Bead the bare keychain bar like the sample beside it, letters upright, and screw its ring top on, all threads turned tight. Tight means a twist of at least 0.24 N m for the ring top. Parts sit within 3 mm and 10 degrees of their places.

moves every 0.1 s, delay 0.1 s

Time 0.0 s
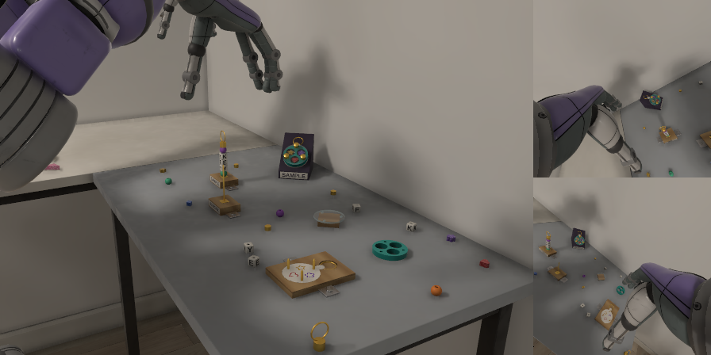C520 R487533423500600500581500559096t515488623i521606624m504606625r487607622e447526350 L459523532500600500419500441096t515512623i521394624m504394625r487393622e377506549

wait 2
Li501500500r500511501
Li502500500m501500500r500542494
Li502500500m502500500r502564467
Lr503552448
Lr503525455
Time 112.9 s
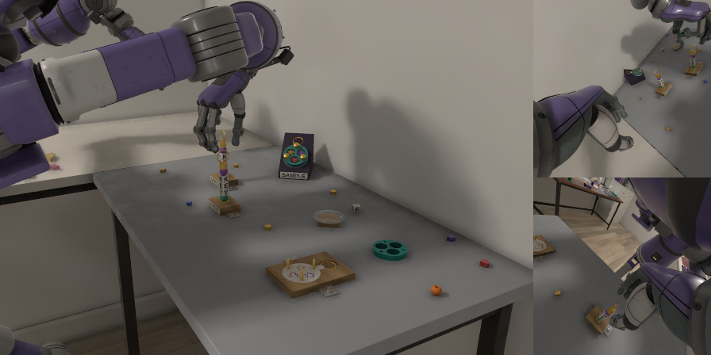C520 R480571491500600500427500431042t515518625i523574626m506575626r490540566e480521441 L431556563500600500400500491036t515479625i524428625m506428625r490460566e338536566

Rt498488500i500492499m499507501
Rt498488499i500492499m500506500
Rt498487498i499493498m500505499
Rt498488498i499493498m500505499
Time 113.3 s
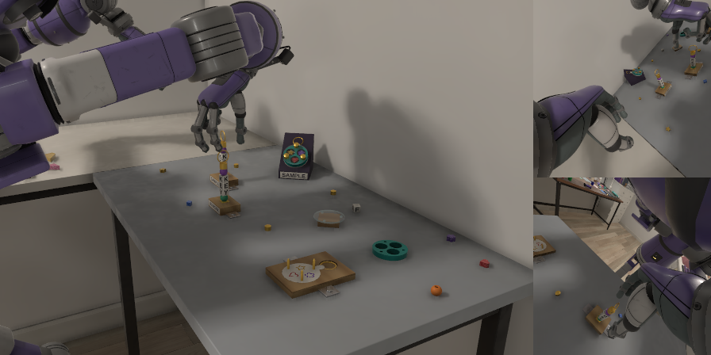C520 R480571491500600500427500431059t512501625i523565625m504585627r490540566e480521441 L431556563500600500400500491036t515479625i524428625m506428625r490460566e338536566

Rt498489497i499493498m500505499
Rt499489496i499493497m500506499
Rt499491496i499493497
Ri500493497m500502500
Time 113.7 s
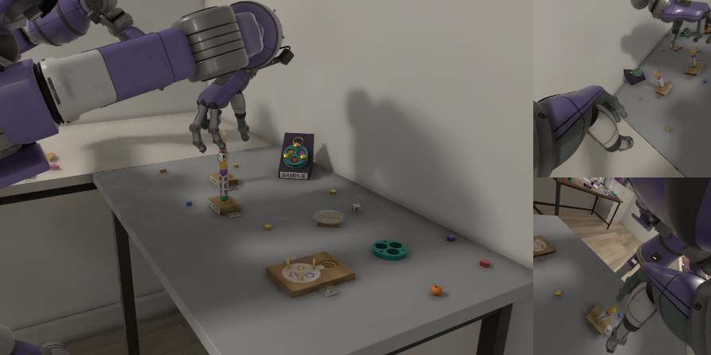C520 R480571491500600500427500431072t509487622i522556622m504591625r490540566e480521441 L431556563500600500400500491036t515479625i524428625m506428625r490460566e338536566

Rt500498499i500493496
Rt500502501i500493496
R499501500500502500500t500501501i498489493
R498506499500507500500t500499500i498489492
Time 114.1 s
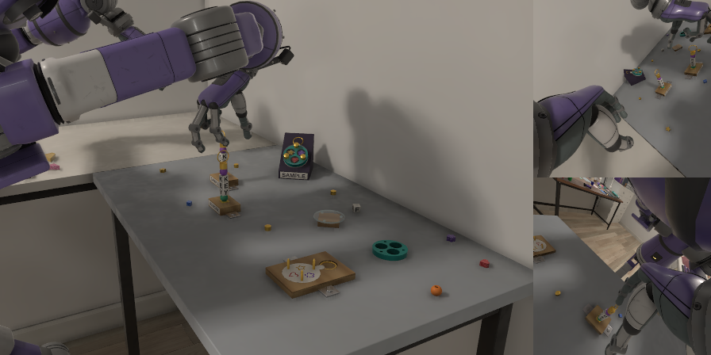C520 R480571491500600500427500431073t509482620i521547617m504593625r490540566e480521441 L431556563500600500400500491036t515479625i524428625m506428625r490460566e338536566

R496510497500515500500
R494508497500524500500i498495495
R492504499500531500500i500497496e509500476
R491505502501539500500i500498496e510497472
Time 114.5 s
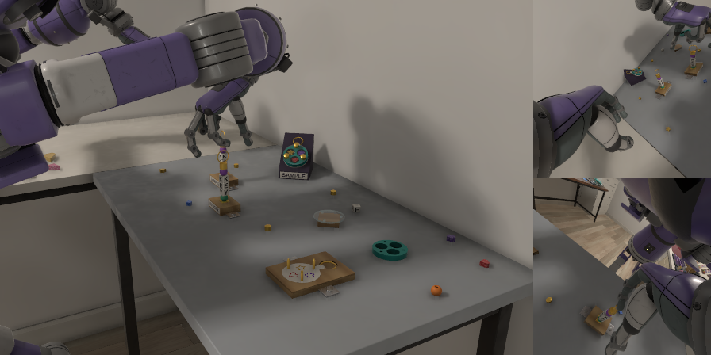C520 R479574490501600499415500448068t509481620i519536609m504593625r490540566e483523436 L431556563500600500400500491036t515479625i524428625m506428625r490460566e338536566

R491508504501546500500i501498497e511499464
R492510507501550501500i500499496e510500461
R494510510501549501500i500499496e507498465
R497511514501550500500i500499496e503492468
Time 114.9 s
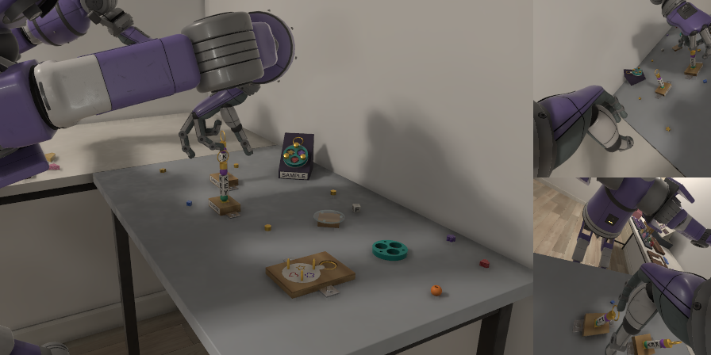C520 R475577492501600499400501508067t509481620i519533605m504593625r490540566e487522423 L431556563500600500400500491036t515479625i524428625m506428625r490460566e338536566

R500512515501550500500i501500497e501490474
R505512512501550500500i501501498e498485475
R510509509501547500500i501504500e497485478
R511507505501542500500i500501497e496486484
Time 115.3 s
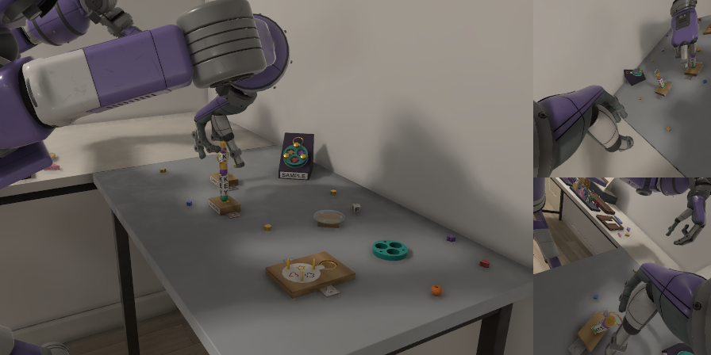C520 R475582497501600499431501573066t509481620i520531598m504593625r490540566e487517411 L431556563500600500400500491036t515479625i524428625m506428625r490460566e338536566

R510507502501534500500i500499496e496488489
R508506499501526500500e496489492
R506504499501518500500e497492495
R503502499500510500500e499497497
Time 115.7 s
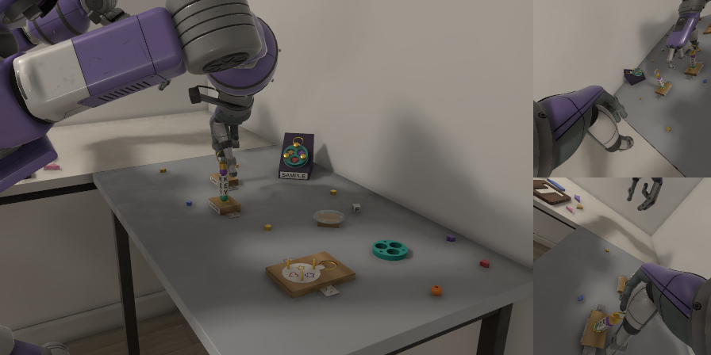C520 R479585498500600499476501597066t509481620i520531593m504593625r490540566e485512406 L431556563500600500400500491036t515479625i524428625m506428625r490460566e338536566

Ri499500500
hold
R500501500
hold
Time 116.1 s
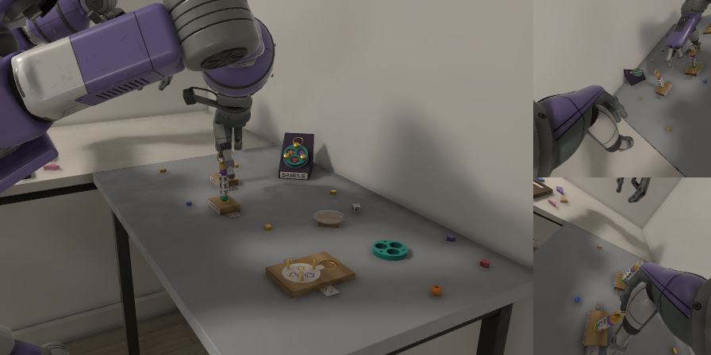C520 R480585498500600499485501599066t509481620i519531593m504593625r490540566e485511405 L431556563500600500400500491036t515479625i524428625m506428625r490460566e338536566

hold
R500500500500501499500e501503498
R500500499500502500500e501503497
R501500497500501500500e502506494
R501499494e502507493
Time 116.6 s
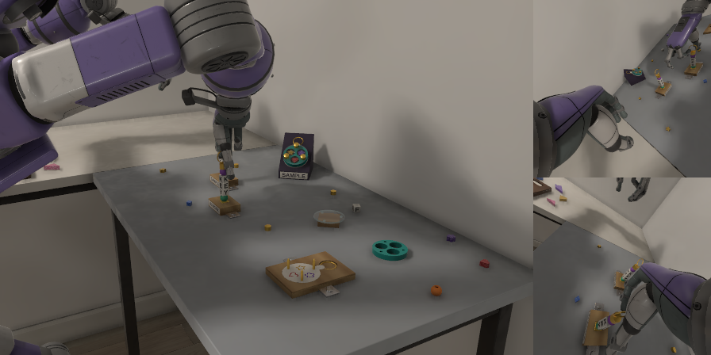C520 R480586498500600499486501599066t509481620i519531593m504593625r490540566e485512405 L431556563500600500400500491036t515479625i524428625m506428625r490460566e338536566

R502500491e501504488
R502499490500501500500
R503499489500504500500
R502499490500507500500e499500488
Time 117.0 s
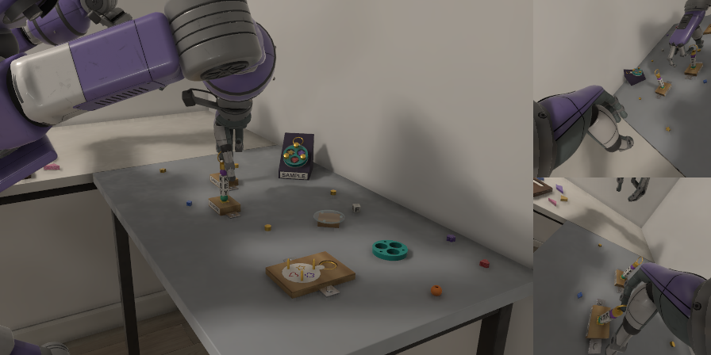C520 R481585495500600499487501599066t509481620i519531593m504593625r490540566e486514401 L431556563500600500400500491036t515479625i524428625m506428625r490460566e338536566

R502499491500513500500e499501488
R501499493500520500500e499501490
R500499496500527500500e501506493
R499499498500533500500e504513498
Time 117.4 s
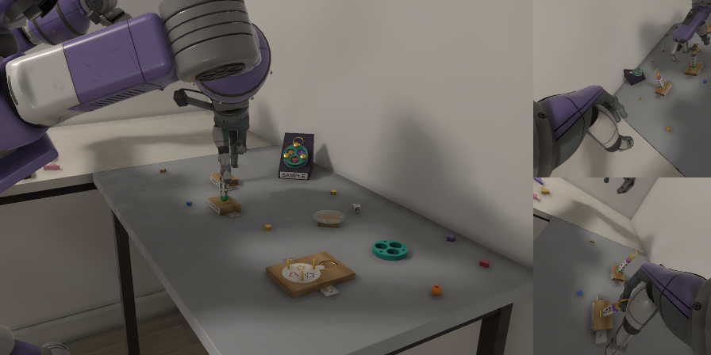C520 R481585491500600499505501600066t509481620i519531593m504593625r490540566e485514396 L431556563500600500400500491036t515479625i524428625m506428625r490460566e338536566

R500500498500541500500e507520506
R500500498500550500500i501500500
R499500498501557499500
R498501499500558499500i502499499
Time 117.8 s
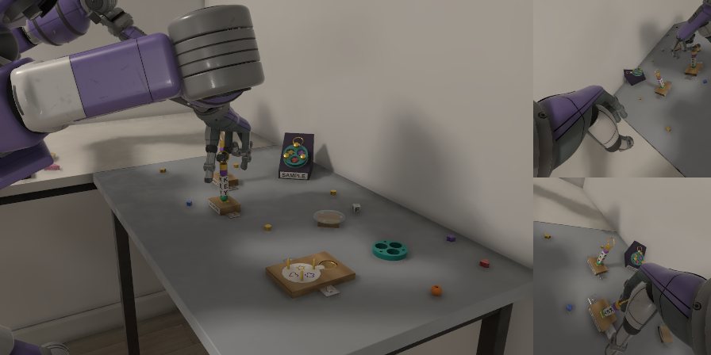C520 R481585490499600499559501580066t509481620i519531593m504593625r490540566e487519399 L431556563500600500400500491036t515479625i524428625m506428625r490460566e338536566

R498501499500559500500
R498501499500560500500e492497558
R497501499499561500500i499499499e486491558
R496501499498560500500i498500499e479482555
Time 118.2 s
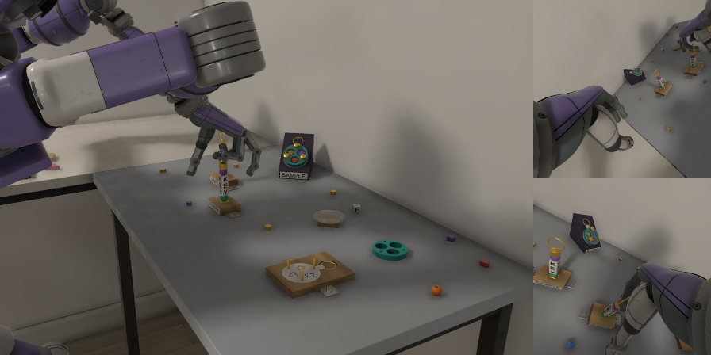C520 R481585489499600501600500509066t509481620i521530592m504593625r490540566e486518420 L431556563500600500400500491036t515479625i524428625m506428625r490460566e338536566

R496501500499560500500e479487548
R496501501499560500500i498501500e481494540
R496501502499555500500i499501501e481492532
R497501502499545500500i501501502e482489525
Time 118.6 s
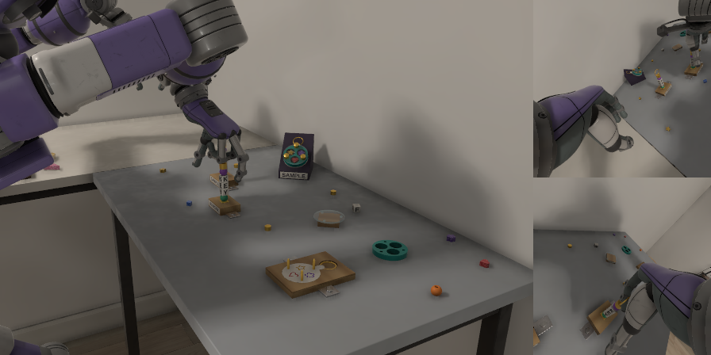C520 R480585489500600500572500431066t509481620i518531592m504593625r490540566e479514439 L431556563500600500400500491036t515479625i524428625m506428625r490460566e338536566

R497501502499537501500i502501502e474476523
R499501502500530501500e467469524
R500501502501523500500i502501501e471476520
R500501502501514500500i502500501e483488511
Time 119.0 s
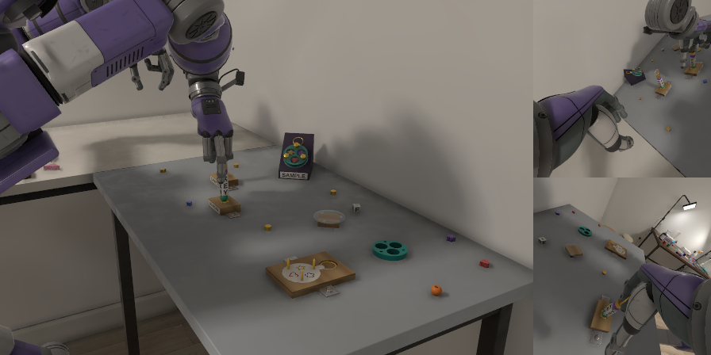C520 R479584489500600499524499403066t509481620i519531593m504593625r490540566e469505449 L431556563500600500400500491036t515479625i524428625m506428625r490460566e338536566

Ri502499500
Ri502498499
R500501500i501497497
Ri499497496
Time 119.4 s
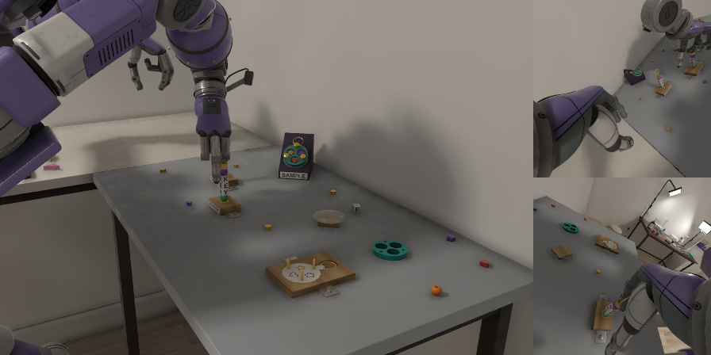C520 R479584490501600500511500401066t509481620i520531594m504593625r490540566e464501452 L431556563500600500400500491036t515479625i524428625m506428625r490460566e338536566

Ri498498496
R500501500500495500500i498499497e503502498
R501500500500487500500i498501499e508504494
R501500499500478500500i499502501e514506488
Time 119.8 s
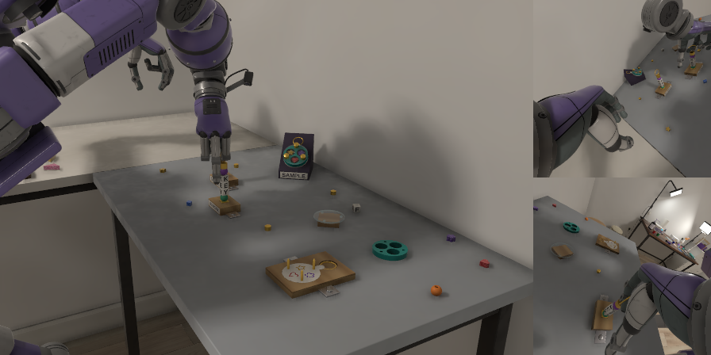C520 R479585490500600500514500401065t509481620i519530591m504593625r490540566e465502452 L431556563500600500400500491036t515479625i524428625m506428625r490460566e338536566

R502500497499471500500i500503503e519509482
R504500495500467500500i502503504e520509479
R507501494500465500500i501500502e517504477
R510501494500468500500i501499500e517505475
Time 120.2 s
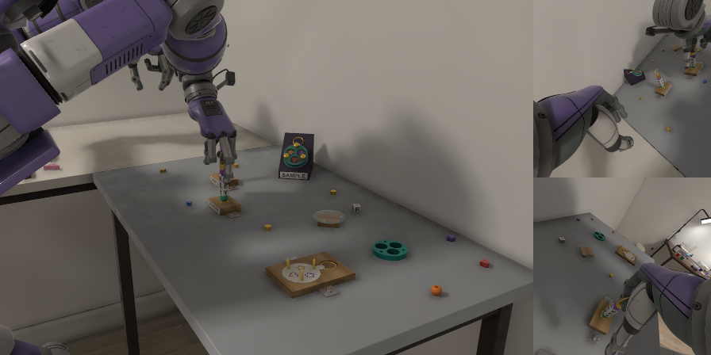C520 R480585489500600499551499414067t509481620i518532593m504593625r490540566e472505445 L431556563500600500400500491036t515479625i524428625m506428625r490460566e338536566

R512502494500471500500e517508475
R513501496500473500500e516509475
R513499498500474500500e512505477
R511496500500477500500
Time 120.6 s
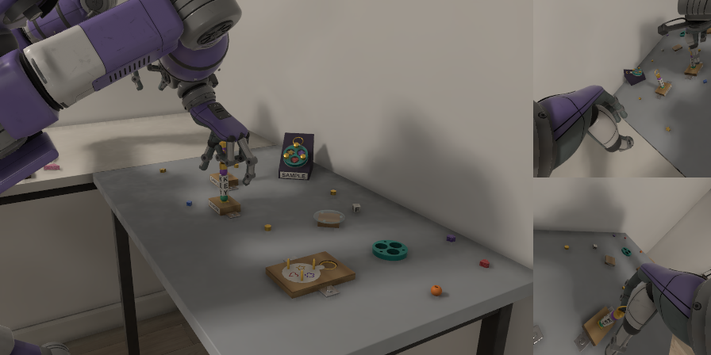C520 R484585486500600500583500444066t509481620i519531593m504593625r490540566e478507434 L431556563500600500400500491036t515479625i524428625m506428625r490460566e338536566

R508492502500480500500
R505490506500476500500
R503490509500469500500e507502477
R502493512500460500500e510509472
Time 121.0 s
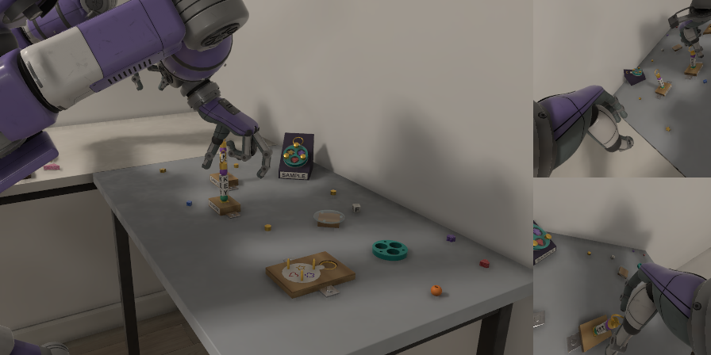C520 R488582487500600499597500475066t509481620i519531593m504593625r490540566e481506426 L431556563500600500400500491036t515479625i524428625m506428625r490460566e338536566

R500497514500452501500e510509466
R498500515500446501500e509510463
R495500515500444500500e507510464
R491500513500445500500e505511470
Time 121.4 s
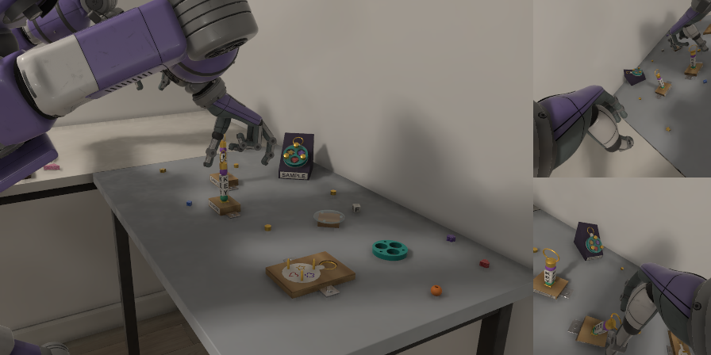C520 R488581493500600499591501541066t509481620i519531593m504593625r490540566e484510413 L431556563500600500400500491036t515479625i524428625m506428625r490460566e338536566

R489500511501447501500e504512475
R489501509501450501500e504512481
R489503506501453501500
R488503504500456501500
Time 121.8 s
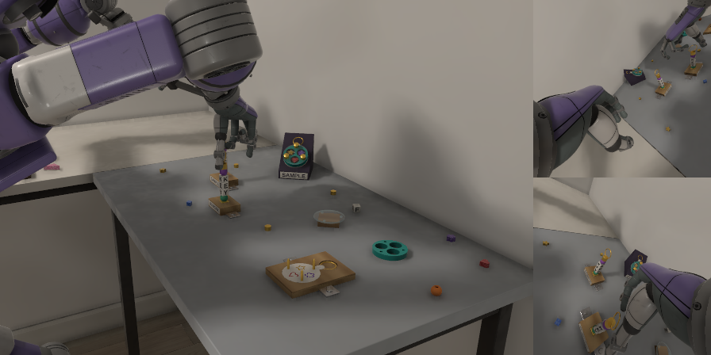C520 R484581498501600499536501593066t509481620i519531593m504593625r490540566e486514403 L431556563500600500400500491036t515479625i524428625m506428625r490460566e338536566

R487504503500456501500e509536500
R487504501500455501500e509546506
R488506497500456501500e506540512 Le500501500
R489508495500457500500e503527515
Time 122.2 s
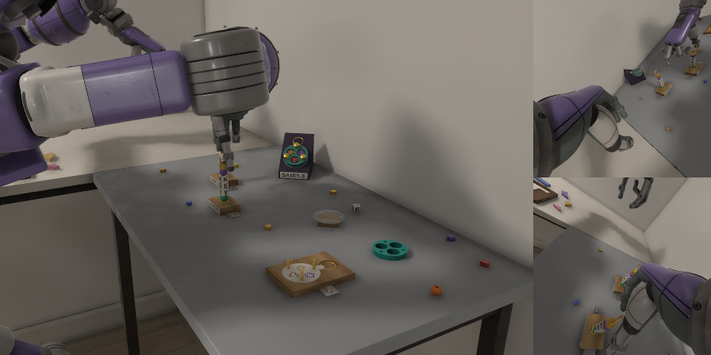C520 R479582499500600499473501596066t509481620i519531593m504593625r490540566e489528403 L431556563500600500400500491036t515479625i524428625m506428625r490460566e338535565

R492509494500464500500
R495504495500473500500
R497504496500483500500
R499502498500491500500
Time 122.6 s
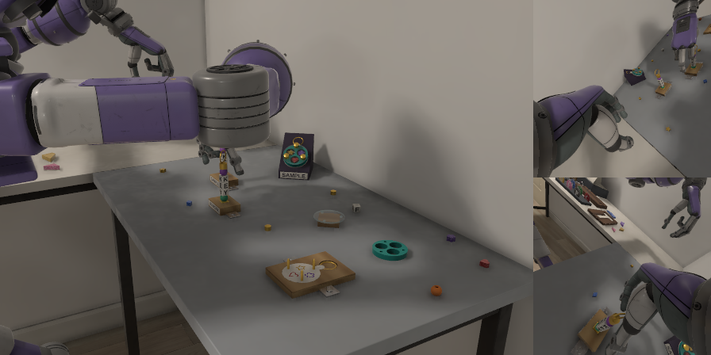C520 R475585497500600500429500570066t509481620i519531593m504593625r490540566e490537409 L431556563500600500400500491036t515479625i524428625m506428625r490460566e338536566

hold
hold
R503500498500504499500
R506500497500507500500
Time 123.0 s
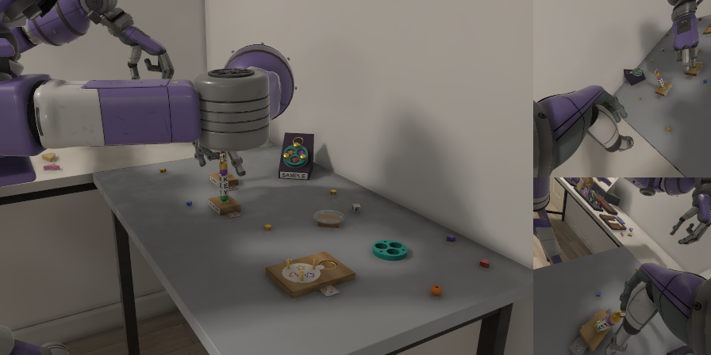C520 R475585496500600500423500564066t509481620i519531593m504593625r490540566e490538410 L431556563500600500400500491036t515479625i524428625m506428625r490460566e338536566

R509499495500506500500
R510499494500505500500
R509498493500506500500
R508498493500508500500
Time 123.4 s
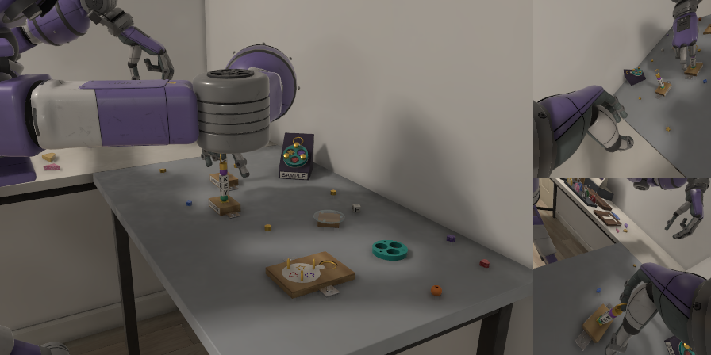C520 R478585494500600500429500570066t509481620i519531593m504593625r490540566e490537407 L431556563500600500400500491036t515479625i524428625m506428625r490460566e338536566

R507499494500513500500e499492484
R505500495500520500500e499492483
R504500496500530499500e498489479
R502500498500536499500e496484478 Le500500500
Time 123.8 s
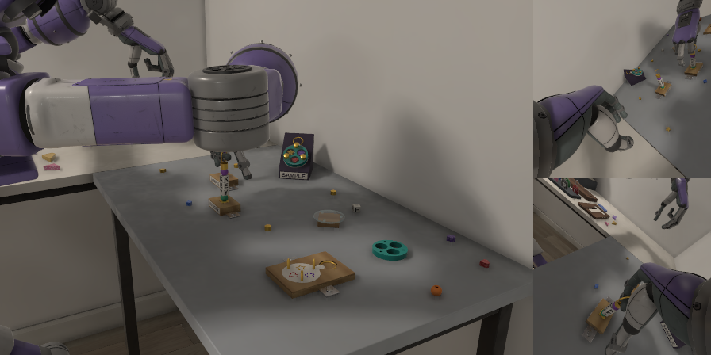C520 R481585492500600499444500583066t509481620i519531593m504593625r490540566e490535401 L431556563500600500400500491036t515479625i524428625m506428625r490460566e338536566

R501499498501541500500
R500500498501542501500i500499500
R499501498500542501500
R500501498500544500500
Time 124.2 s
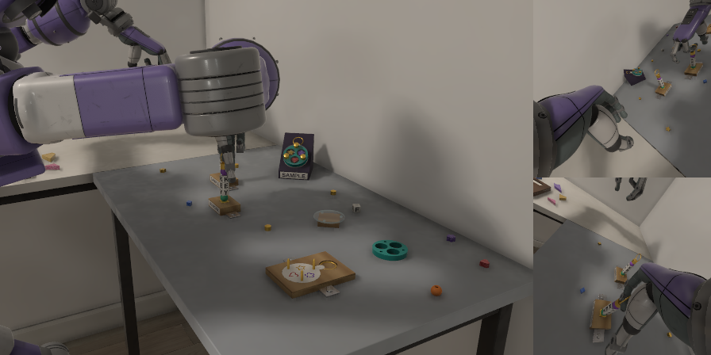C520 R481584491500600500496500600066t509481620i519531593m504593625r490540566e488528393 L431556563500600500400500491036t515479625i524428625m506428625r490460566e338536566

R500500498500545500500i500499499
R500500498500548500500
R499500498500554500500i501500499
R499500499500559499500
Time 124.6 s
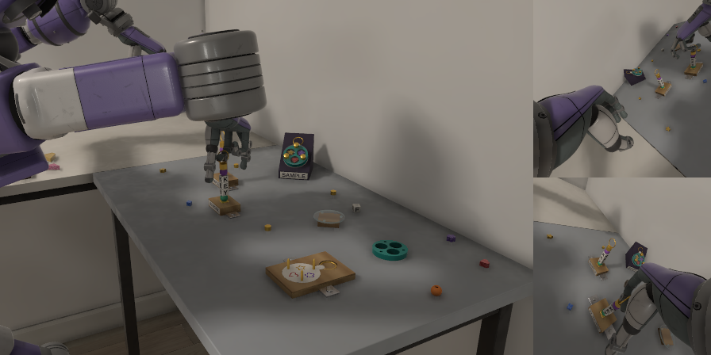C520 R481585490499600499557501582066t509481620i519530593m504593625r490540566e488525397 L431556563500600500400500491036t515479625i524428625m506428625r490460566e338536566

R498500499500561499500i501501499e497494559
R498500499500558499500i501502499
R497500499499553499500e489488552
R498500500499542500500i501501500e486480541
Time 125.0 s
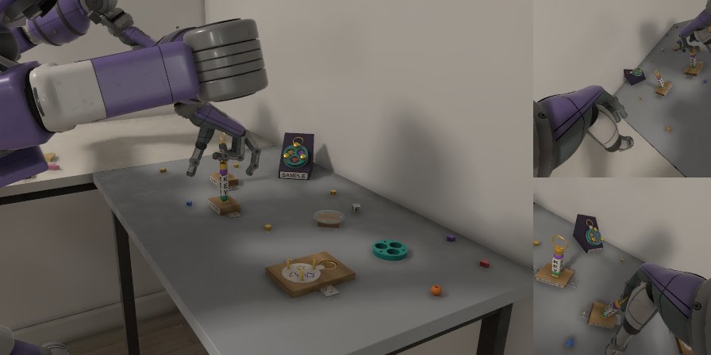C520 R481585489500600500599500514066t509481620i520531592m504593625r490540566e488524418 L431556563500600500400500491036t515479625i524428625m506428625r490460566e338536566

R499499500499527500500i500500502e488480525
R499499500499517500500i500498502e491486516
R499500500499513500500i500497501e493490512
R499500500500512500500i500496500e493491511
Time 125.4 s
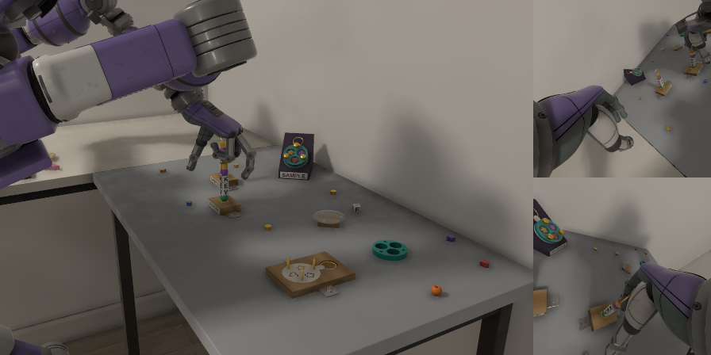C520 R480584489501600500596499470066t509481620i519532594m504593625r490540566e483516430 L431556563500600500400500491036t515479625i524428625m506428625r490460566e338536566

R499500500500512500500i501497499e493491510
R499500500500512500500i501498498
R499500501500511500500i502501497
R499500501500510500500i502503499
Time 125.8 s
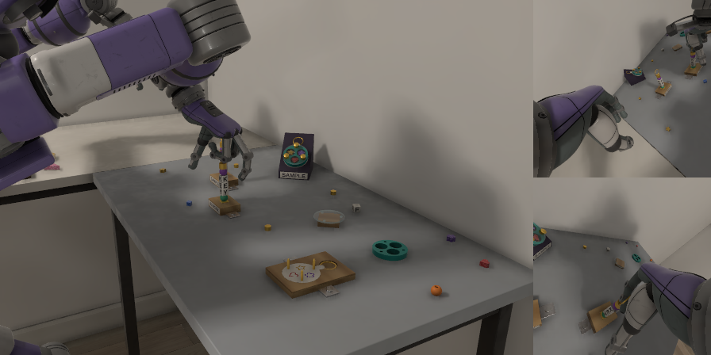C520 R480584489501600500589499455065t509481620i519529594m504593625r490540566e481513434 L431556563500600500400500491036t515479625i524428625m506428625r490460566e338536566

R500500500500509500500i502505501e497499506
R500500500500509500500i501505500
R500500500500510500500
R500500500500510501500i500501500
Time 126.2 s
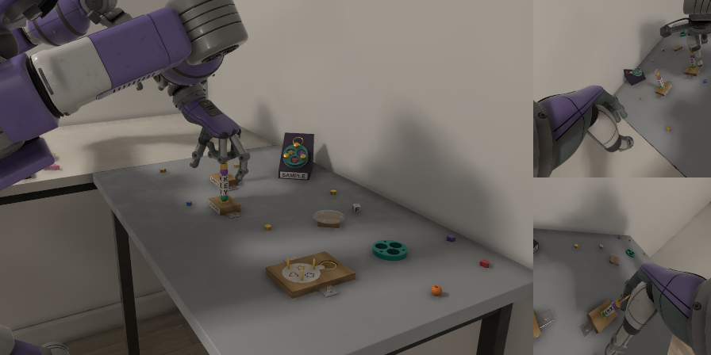C520 R479584489501600500583499445067t509481620i520533593m504593625r490540566e480513436 L431556563500600500400500491036t515479625i524428625m506428625r490460566e338536566

R500500500500508501500i499497500
R500500500500507500500i499494499
R500500500500498500500
Ri500494498
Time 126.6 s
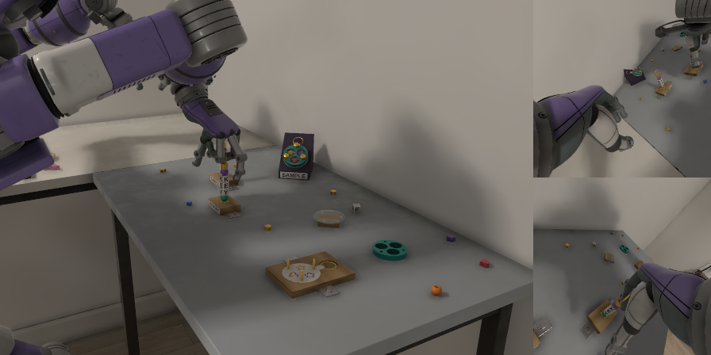C520 R479584489500600500577499436067t509481620i519532594m504593625r490540566e480514438 L431556563500600500400500491036t515479625i524428625m506428625r490460566e339536566

Ri501495497
Ri502497497
Ri502500497
Ri502504500
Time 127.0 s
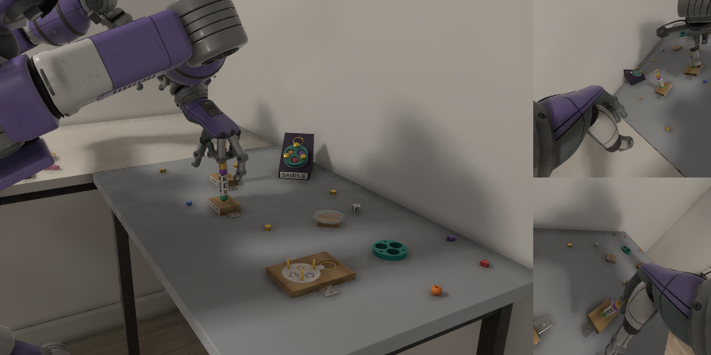C520 R479585489500600500579500439064t509481620i519528593m504593625r490540566e480514437 L431556563500600500400500491036t515479625i524428625m506428625r490460566e339536566

R500499500500498500500i502506502
R500499500500493500500i502506502
R501500500500486500500i501505501
R502500500500479500500i500502500
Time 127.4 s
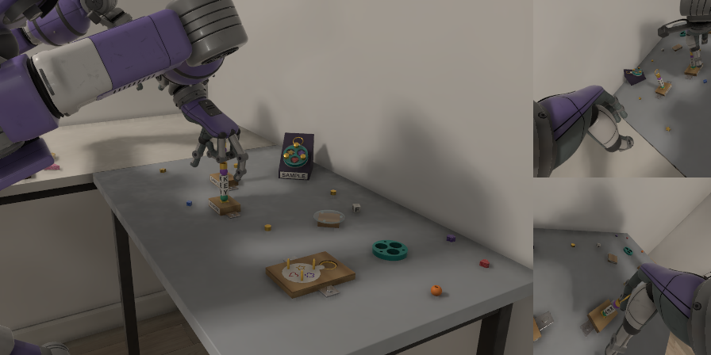C520 R479584489500600500583500444067t509481620i520533594m504593625r490540566e480514437 L431556563500600500400500491036t515479625i524428625m506428625r490460566e338536566

R503500500500471500500i499499499e506494479
R503500500500463500500i498494499
R502500500500457500500i497494499e508494465
R502500500500454500500i498495499
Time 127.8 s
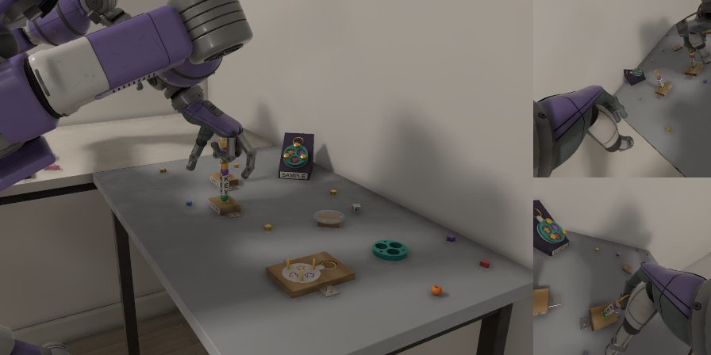C520 R480584489500600500598500482067t509481620i520533593m504593625r490540566e482512428 L431556563500600500400500491036t515479625i524428625m506428625r490460566e338536566

R502500501500452501500i500500499
R502500501500451501500i501502500e507506452
R501500501500455500500
R501500501501458500500i501501501
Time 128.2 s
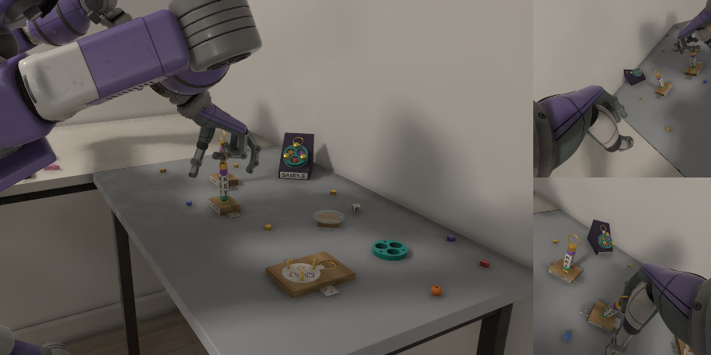C520 R481584490500600499588500548065t509481620i518530592m504593625r490540566e486513411 L431556563500600500400500491036t515479625i524428625m506428625r490460566e338536566

R501500501501462500500e501508468
R502500501500466500500
R501500502500470501500
R500501502500471501500e499501490
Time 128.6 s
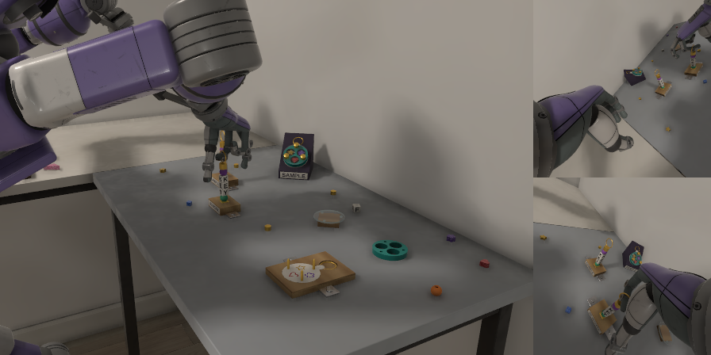C520 R481584490501600500549500587066t509481620i519531593m504593625r490540566e486515398 L431556563500600500400500491036t515479625i524428625m506428625r490460566e338536566

R500501501500472500500
R501500501500471500500
R501500501500471500500
R500500501500471500500i500501499
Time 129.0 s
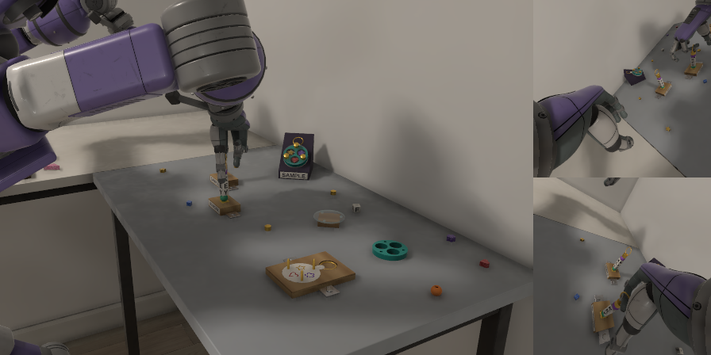C520 R481584491500600500510500600066t509481620i520531593m504593625r490540566e486517395 L431556563500600500400500491036t515479625i524428625m506428625r490460566e338536566

R499500501500471499500i499501499
R499501501500470500500i498500498
R499500502500470500500
R499500502500469500500i498499498e504514516
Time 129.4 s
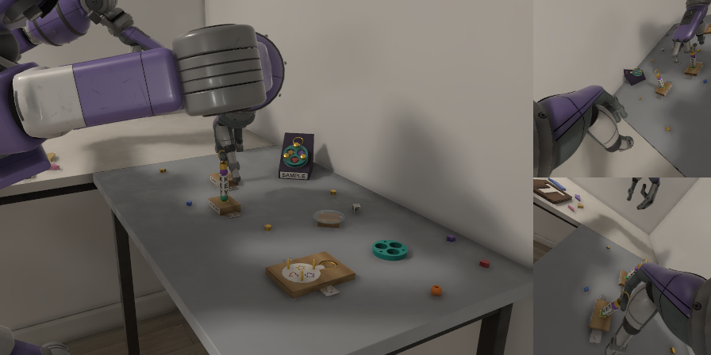C520 R481584491500600500469500595066t509481620i520532593m504593625r490540566e488525396 L431556563500600500400500491036t515479625i524428625m506428625r490460566e338536566

R499500501500470500500i498498499
R499500501500470500500i499497499
R499500501500470500500i500497499
R499500501500470499500i502497499
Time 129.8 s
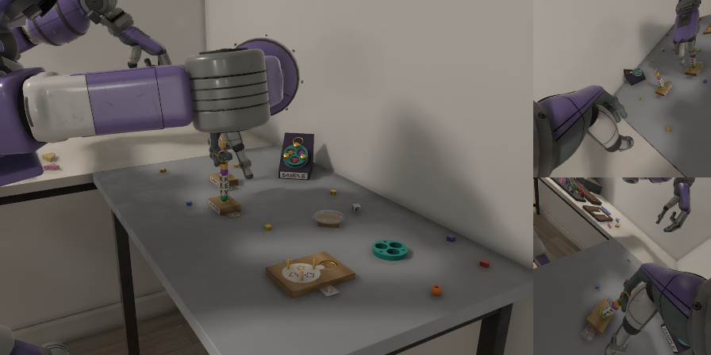C520 R480584492499600500433500574066t509481620i518531593m504593625r490540566e490531404 L431556563500600500400500491036t515479625i524428625m506428625r490460566e338536566

R499500500500471499500i502499499e499502525
R499500500500471500500i502500498
R499500500500470500500i501503499
R499500500499470499500i499503499
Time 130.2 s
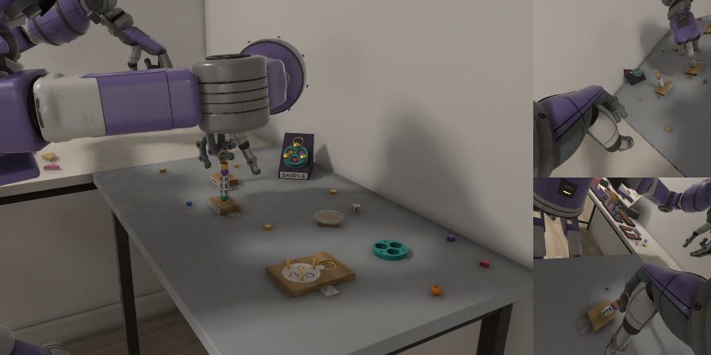C520 R480584492500600501408500540065t509481620i521530593m504593625r490540566e490533414 L431556563500600500400500491036t515479625i524428625m506428625r490460566e338536565

R498500500499471499500i498503500
R498500500500471500500e494498527
R498500500500471500500i498500501
R499500500500471499500i498498501
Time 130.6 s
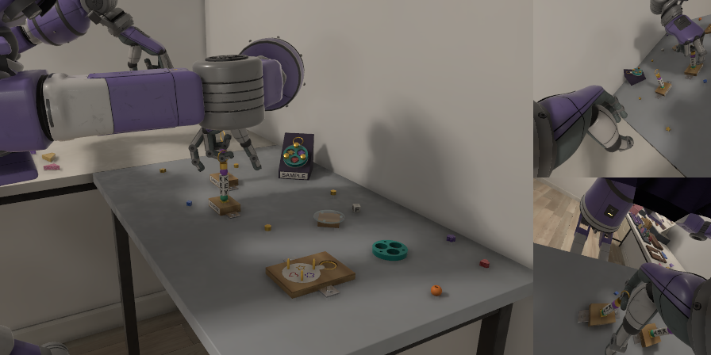C520 R479584492499600500400499499067t509481620i520533592m504593625r490540566e488535426 L431556563500600500400500491036t515479625i524428625m506428625r490460566e338536565

R499500499499470499500i497496500
R499501499499471500500i498494498
R499501500500476500500i500494497e493496516
R500500500500487500500i502496496
